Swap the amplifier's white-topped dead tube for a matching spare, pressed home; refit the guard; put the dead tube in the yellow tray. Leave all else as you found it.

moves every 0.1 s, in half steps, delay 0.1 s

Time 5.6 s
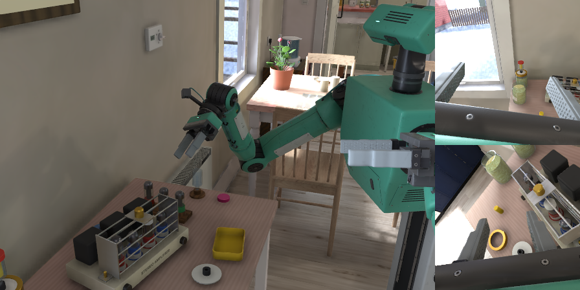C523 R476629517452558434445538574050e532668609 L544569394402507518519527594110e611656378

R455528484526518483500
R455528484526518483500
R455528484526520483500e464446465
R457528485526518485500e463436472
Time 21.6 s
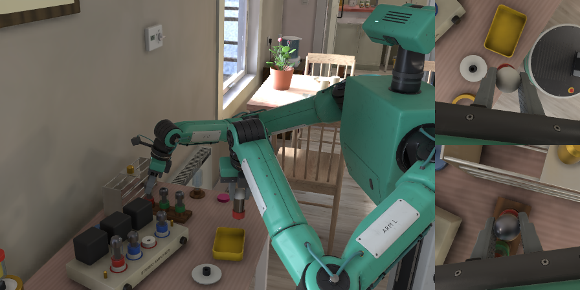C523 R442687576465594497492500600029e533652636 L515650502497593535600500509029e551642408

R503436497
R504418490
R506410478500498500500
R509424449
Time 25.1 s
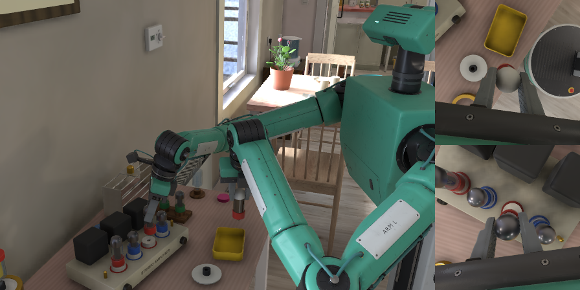C523 R452672510466594496489500599029e516643591 L515650502497593536600500509029e551642408

R498526505
R503520501
R503516501
R503514501
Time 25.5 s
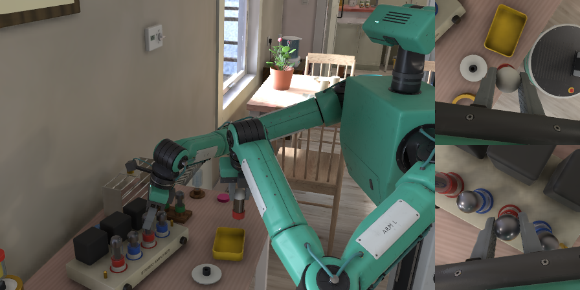C523 R452678510466594495488501599029e517645592 L515650502497593536600500509029e551642408

R503514501
hold
hold
hold
R503520501
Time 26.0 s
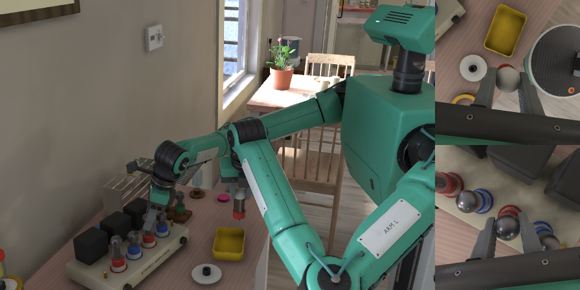C523 R452678510465594495488501599029e517645592 L515650502497593536600500509029e551642408

R503526501
R503530501
R501534502
R501536502
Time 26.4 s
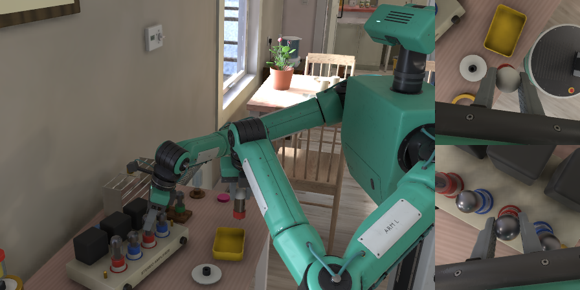C523 R452678510464593496489500599029e517645592 L515650502496593536600500509029e551642408

R503532503
R503524503
R503516503
R503506501
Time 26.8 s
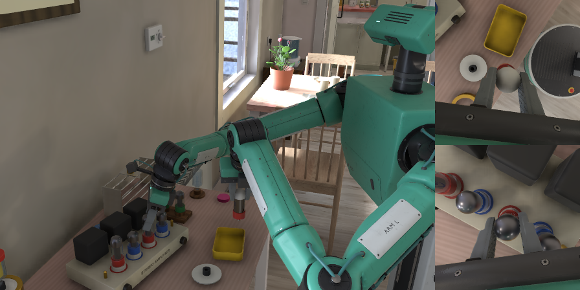C523 R452678510465593496489500599029e517645592 L515650502497593536600500509029e551642408

R503498501
R503496501
hold
hold
hold
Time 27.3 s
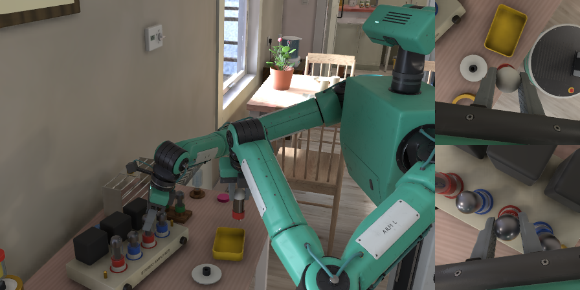C523 R451678510465593496489500599029e517645592 L515650502497593536600500509029e551642408

R503496503499500498513
R503494501
hold
hold
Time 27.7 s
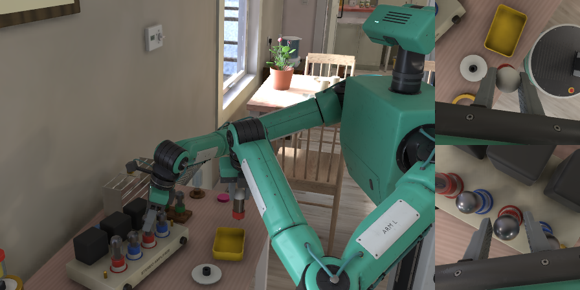C523 R451677510465594496489500599042e517645592 L515650502497593536600500509029e551642408

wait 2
R503496503
R503486503
R503472501
R502448499
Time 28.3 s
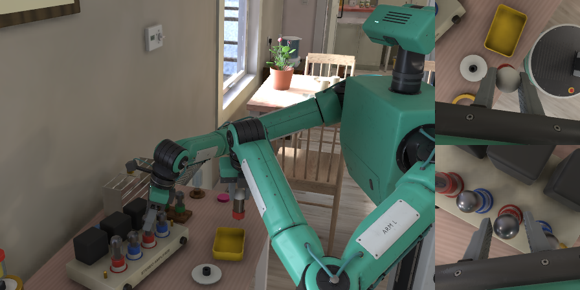C523 R452676510466594496489501599042e516643592 L515650502497593536600500509029e551642408

R500432506500498500508
R491446541500496500500e496482521
R479470576500494500500
R476490596500492500500
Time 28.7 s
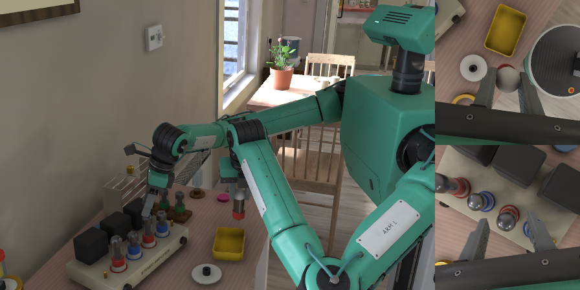C523 R451665513465594495487500599050e515639594 L515650502497593536600500509029e551642408

R474494601501492502500
R475496599501494502500
R474494595498494501500
R475496597498494501500
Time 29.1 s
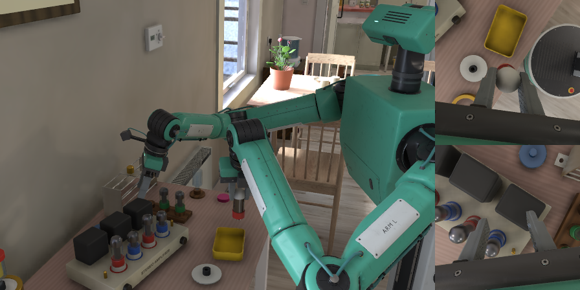C523 R443664536465594493481500598050e518639613 L515650502497593536600500509029e551642408

R474496599501494502500
R475494597501492502500
R474494595500492500500
R475496597500494500500
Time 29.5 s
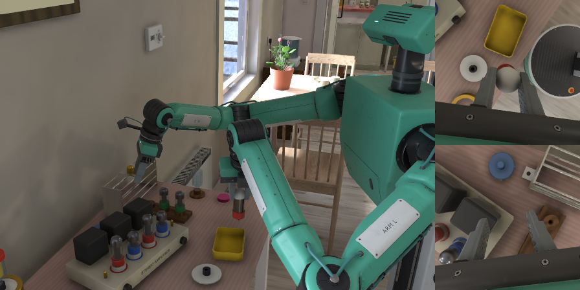C523 R437663555465593491476500597050e520637623 L515650502497593536600500509029e551642408

R475496597501494502500
R475496599501494502500
R476494594501494502500
R477494587501494502500
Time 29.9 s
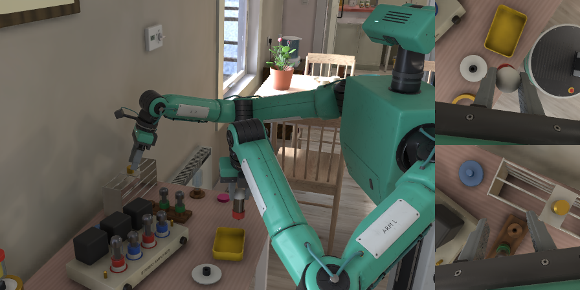C523 R430663578466593489471500596050e525635635 L515650502497593536600500509029e551642408

R480496577501494502500
R486496555
R493496531500498500500
R499496513
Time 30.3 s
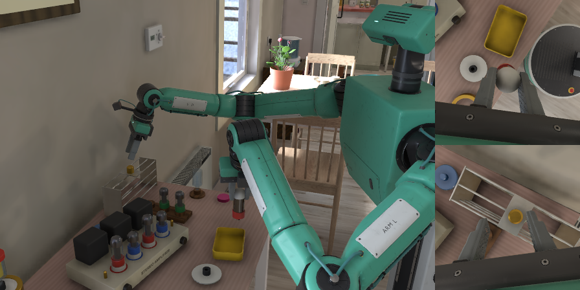C523 R425662592465593488468500595050e526633639 L515650503497593535600500509029e551642408

R502498504
hold
hold
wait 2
R502498495
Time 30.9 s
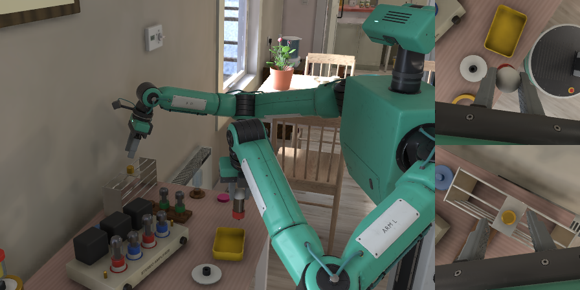C523 R425662594466593488467500594050e527633639 L515650502497593535600500509029e551642408

hold
hold
hold
R504506498
R504518498
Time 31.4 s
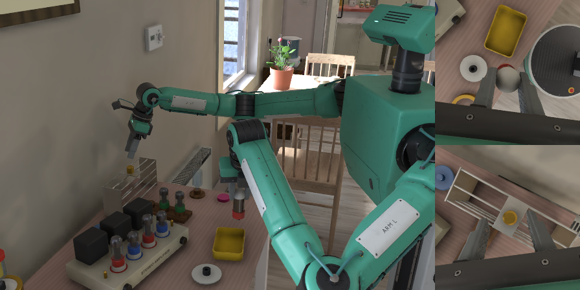C523 R425662594466593488467500594050e526633639 L515650502497593535600500509029e551642408

R504534498e503524492
R503544501
R502544499
R502536499
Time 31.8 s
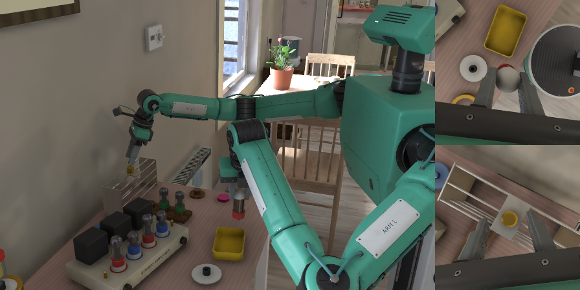C523 R425671594466593488467500594050e528638638 L515650502497593535600500509029e551642408

R504526498
R504518498
R502508499
hold
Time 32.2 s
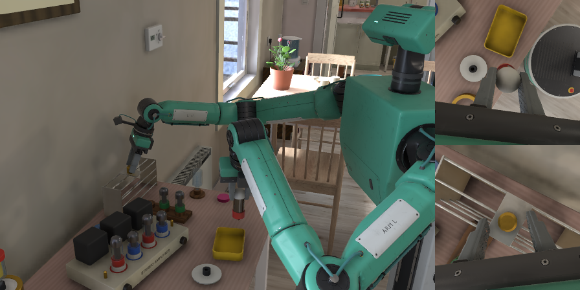C523 R425676594466593488467500594050e528639638 L515650502497593535600500509029e551642408

hold
R504498498500500500460
R504498498500500500460
R502498499500500500460
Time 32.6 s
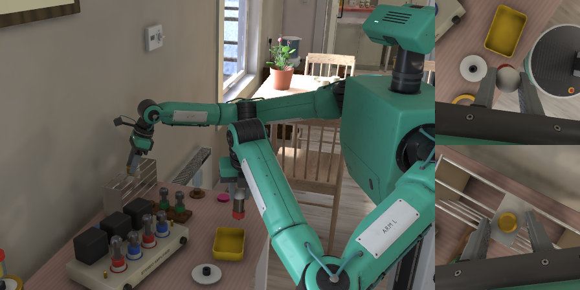C523 R425677594466593488467500594025e528640638 L515650502497593535600500509029e551642408

R502496499500500500475
R502494499
R504484498
R504468498
R502440499501502502500
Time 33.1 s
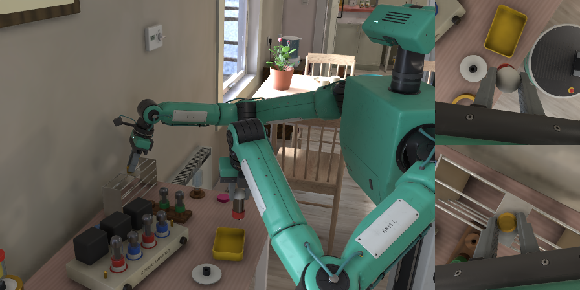C523 R425676594466593488467500594024e528639638 L514650503497593535600500509029e551642408

R504416498
R505400496498504501500
R504394490498506501500
R508402471501506502500
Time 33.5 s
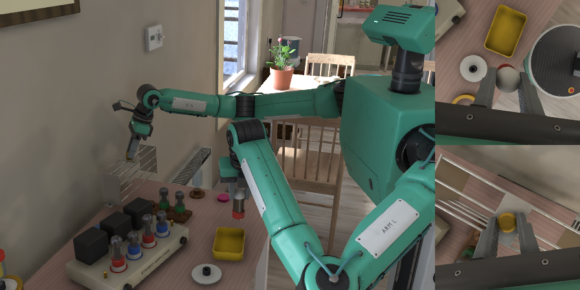C523 R425661594466593489469500595024e526633639 L515650503497593535600500509029e551642408

R513416447501506502500
R518438423500504500500
R523460408500504500500
R525474401500504500500
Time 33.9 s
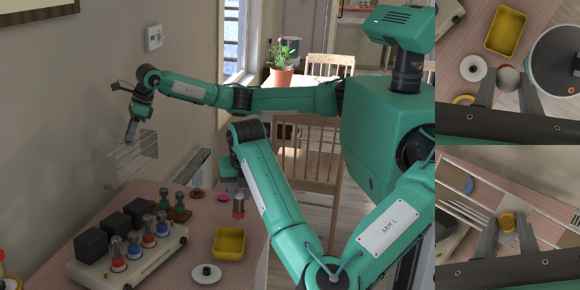C523 R427643583465593491474500596024e522625634 L515650502497593535600500509029e551642408

R525476401498504501500
R526478401498504501500e476504441
R526480401500504500500e477500438
R526480399500504500500e475492434
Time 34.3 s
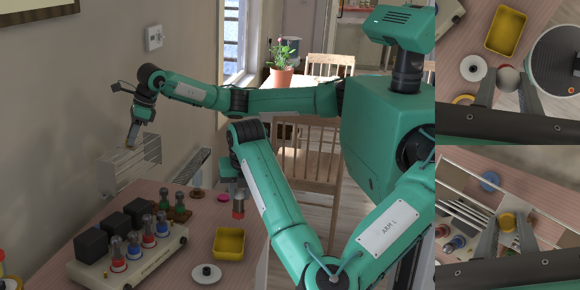C523 R434638559465593492478500597024e516625620 L514650502497593535600500509029e551642408

R525478401500504500500
R526480401500504500500
R526480401500504500500
R526480401498504501500
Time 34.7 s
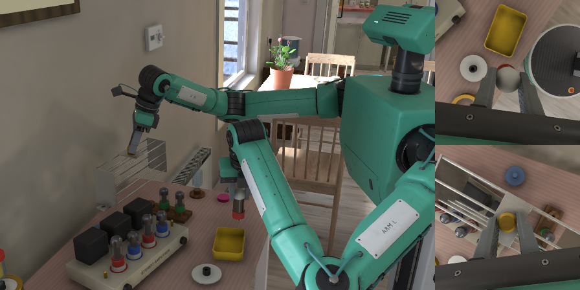C523 R439635541465593493481500598024e513623610 L514650502497593536600500509029e551642408

R526478401499504503500
R525478401500504500500
R525480403500504500500
R523492413500504500500
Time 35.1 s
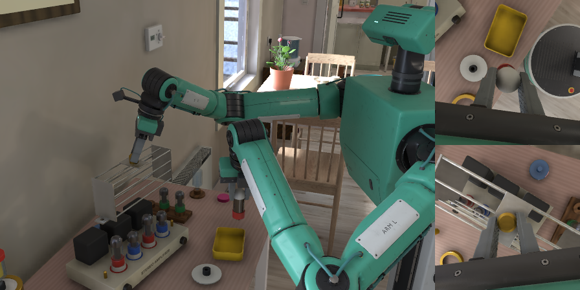C523 R444632519464593494484500599024e511619594 L515650502497593535600500509029e551642408

R519508430500504500500e502502436
R512516461
R508520488
R503514503
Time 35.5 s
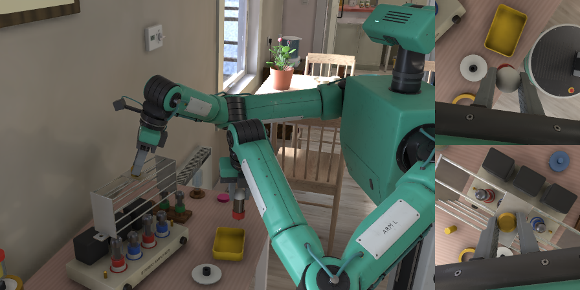C523 R448633503464593496487500599024e511618581 L515650502497593536600500509029e551642408

hold
R503494503500502500500
hold
hold
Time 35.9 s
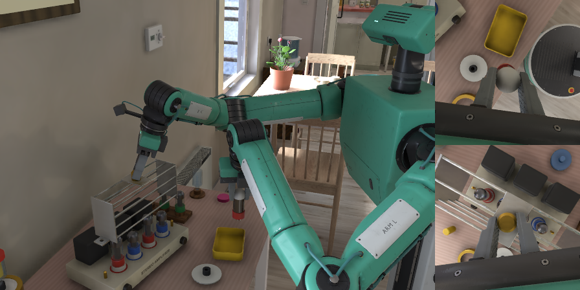C523 R448635503464593496488500599024e511619581 L514650502497593536600500509029e551642408

hold
hold
R503496503
R502496506
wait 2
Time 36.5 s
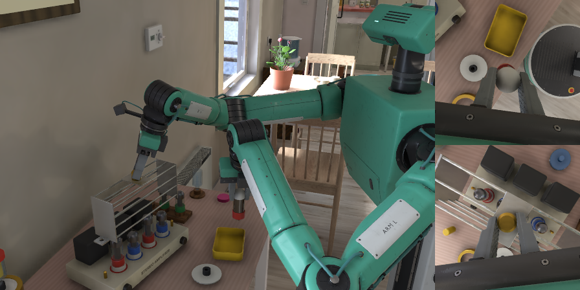C523 R448635504464593496488500599024e511619581 L515650502497593536600500509029e551642408

hold
R505508502499500503500
R505522502
R505546502
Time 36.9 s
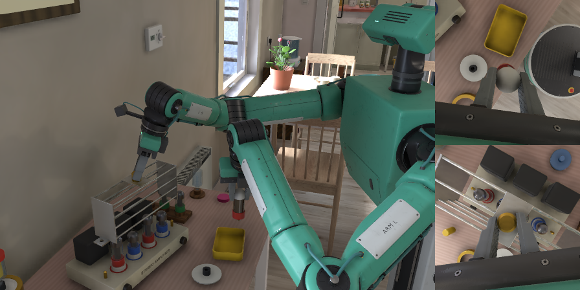C523 R448637504464593495488500599024e511620582 L515650502497593536600500509029e551642408

R504564500
R503570501
R503564503
R503548503
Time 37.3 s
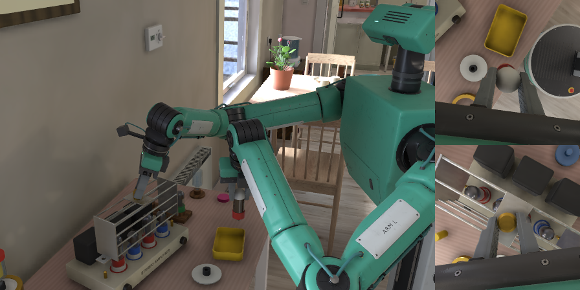C523 R449653504464593495488500599024e512630585 L514650502497593536600500509029e551642408

R503530503
R504524500
R504524500
R503520501
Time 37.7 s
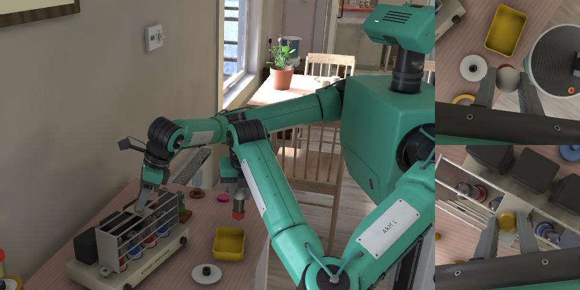C523 R449660504464593495488500599024e513633585 L515650502497593536600500509029e551642408

R503516503
R503508503
hold
hold
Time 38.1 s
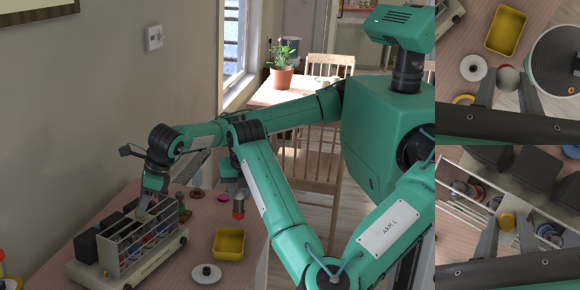C523 R449663504464593495488500599024e514635586 L515650502497593536600500509029e551642408

R503496501500500500526 L503498501500500500509
hold
R503496501
R503496501
R503486501
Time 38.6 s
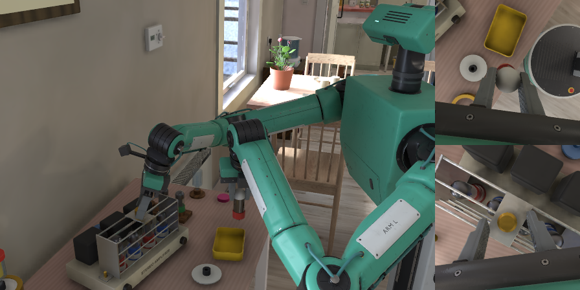C523 R449663504464593495488500599050e514634585 L515650502497593536600500509029e551642408

R503472501
R503448503500502500500e495480487
R506432509500506500500 L502498504501500502500
R512432536499508498500 L500504515504500500500
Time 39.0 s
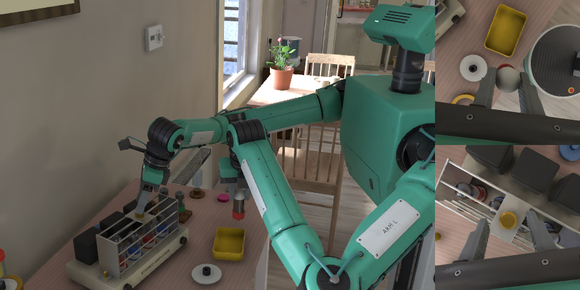C523 R449657504464593496488500599050e513632585 L515650502497593536600500509029e551642408

R519446568501510497500 L498510531507502501500
R524462590501512497500 L491520558513502501500
R528474596499510498500e504488583 L487532579520502501500
R526480591499508498500e507476590 L485542590524502501500
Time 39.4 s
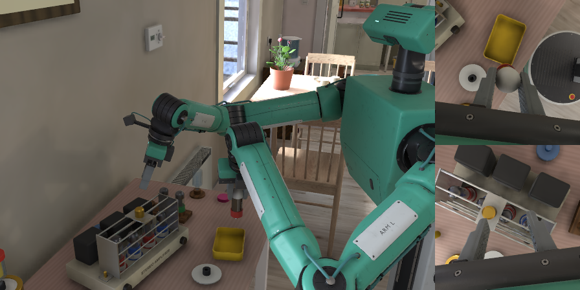C523 R452645516465593499496500600050e512628594 L513652509496591541600500508029e550645411

R524482579501508497500e508468579 L483550591527502502500
R518488555501506497500e509480553 L488568576529502503500
R513492531500504500500e505490528 L491584553529502503500
R508496514e503500512 L497596529529502501500
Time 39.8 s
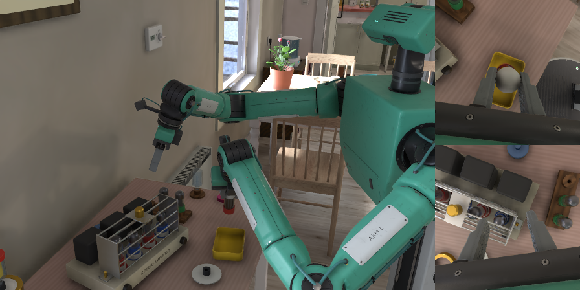C523 R456642533465594500501500600050e513623611 L509664527496582558600500507029e551658420

L500594511527502502500
L503578501518500501500
L504558498509500501500
L502546495
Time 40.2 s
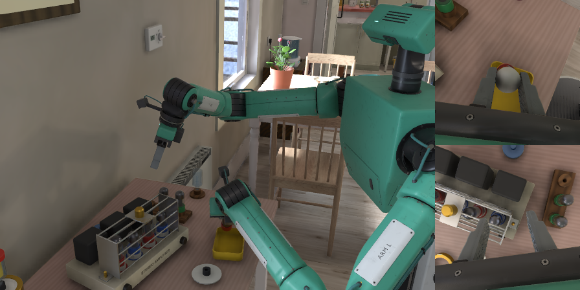C523 R456642535465594501502500600050e514623613 L508684531496569572600500505029e564672420

L501536487498500501500
L502528478489500500500
L502526469482500499509
L502524467478500500500
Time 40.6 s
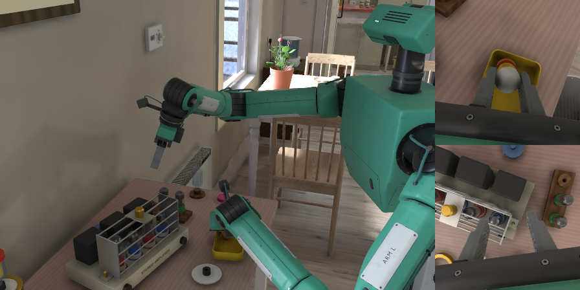C523 R456642535465594501502500600050e514623613 L509692529496571571600500505030e567674418

L502528469474500500500
L502532473472500501500
L502534480474500500500
L502526488480500499500
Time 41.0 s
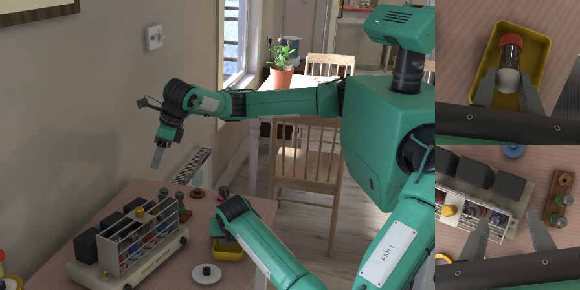C523 R456642535465594501502500600050e514623613 L509699522497582557600501505030e565671416

L502516495487500499500
L503506497
L504502498498500501510
L502500499500500500509
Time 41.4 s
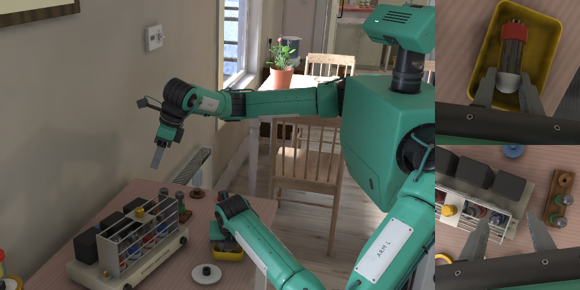C523 R456642535465594501502500600050e514623613 L509703520497588548600500505033e563670417

L500496500
L501484502
L503468501500500500522
L503446501498500501500
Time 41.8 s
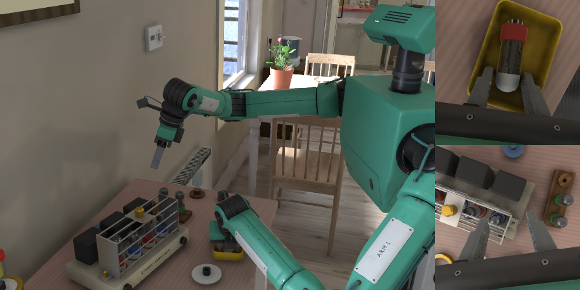C523 R456642535465594501502500600050e514623613 L509702520497588548600500505039e562669417

L504426498496500500500
L509408494491500499500
L520400490489500500500e465458504
L534408484489500500500e474464500
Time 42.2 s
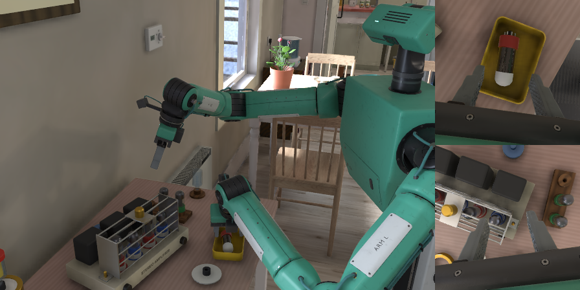C523 R456642535465594501502500600050e514623613 L510684519497590544600500505061e555661417

L544422480489500500500
L536444483
L523466488496500500500
L511484495
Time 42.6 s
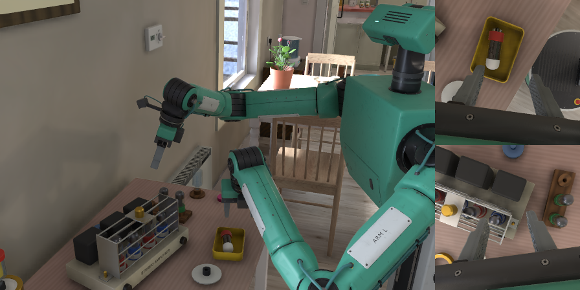C523 R456642535465594501502500600050e514623613 L517671516497592539600501505061e553656416

hold
hold
hold
hold
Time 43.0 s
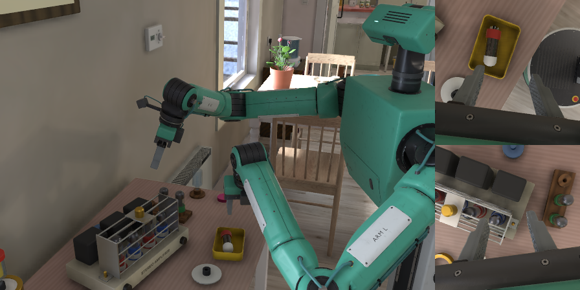C523 R456642535465594501502500600050e514623613 L518669515498593538600500505061e552655416

hold
R504498498
R503498497
hold
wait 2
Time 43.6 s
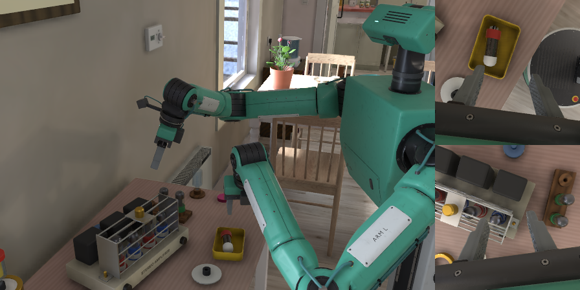C523 R456642534465594501502500600050e514623613 L518669515498593538600500505061e552655416

hold
hold
hold
hold
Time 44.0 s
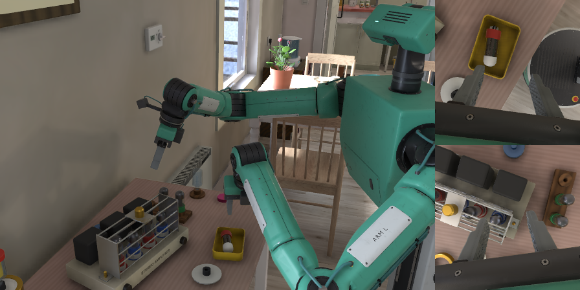C523 R456642534465594501502500600050e514623613 L518669516498593538600500505061e552655416

hold
hold
hold
hold
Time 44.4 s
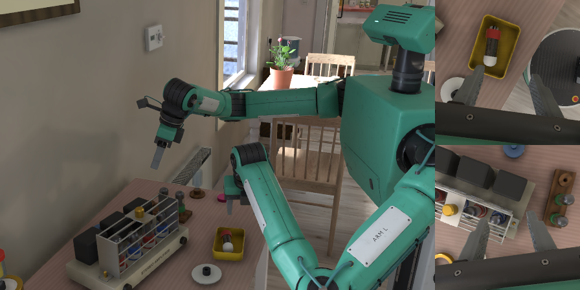C523 R456642534465594501502500600050e514623613 L518669515498593538600500505061e552655416

done
